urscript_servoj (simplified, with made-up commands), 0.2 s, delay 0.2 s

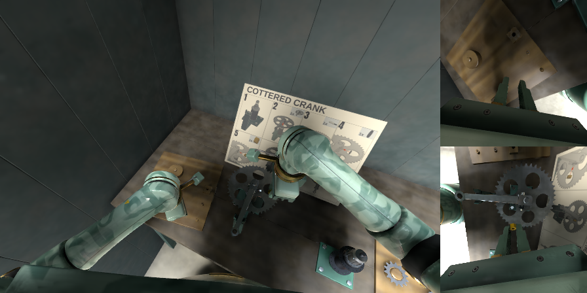R joints 32 26 -48 116 93 -139 25, 363 -119 180, 5 6 -100, 100 -6 5, 13. L joints 8 25 -41 115 45 -110 16, 348 156 85, 29 1 -96, -87 -42 -27, 21. Torso joints 461. Base. Head 5 52. Camera 106 6 691, 61 5 -79, 9 -100 0
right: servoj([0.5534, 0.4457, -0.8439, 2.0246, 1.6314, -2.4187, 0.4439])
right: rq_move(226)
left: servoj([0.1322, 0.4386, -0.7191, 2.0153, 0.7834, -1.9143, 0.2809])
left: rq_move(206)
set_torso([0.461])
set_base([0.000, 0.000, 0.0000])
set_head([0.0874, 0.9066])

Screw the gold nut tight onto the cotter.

right: servoj([0.5553, 0.4447, -0.8470, 2.0249, 1.6329, -2.4214, 0.4488])
right: rq_move(255)
left: servoj([0.1306, 0.4413, -0.7185, 2.0174, 0.7828, -1.9110, 0.2799])
set_base([0.000, 0.002, -0.1250])
